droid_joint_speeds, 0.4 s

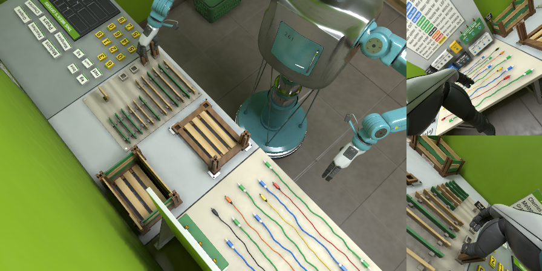R joints 25 85 -36 98 66 -42 29, 455 -519 159, 1 0 -100, 99 -15 1, 41, tips 15 19 124, 24 75 125, 7 75 125. L joints 34 92 -40 127 59 -53 47, 407 389 219, 0 0 -100, -100 0 0, 96, tips 15 12 123, 21 -106 124, 4 -106 125. Torso joints 412. Base. Camera 1031 268 1476, -29 -24 -92, -64 77 0

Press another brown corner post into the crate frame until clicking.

[-0.01, -0.05, 0.01, -0.53, 0.56, 0.13, -0.77, 0.57, 0.000, 0.000, 0.000, 0.000, 0.000, 0.000, 0.000, 0.000, 0.000, 0.00, 0.00, 0.00, 0.00, 0.00, 0.00, 0.00, 0.00, 0.000, 0.000, 0.000, 0.000, 0.000, 0.000, 0.000, 0.000, 0.000, 0.000, 0.000, 0.000, 0.000]
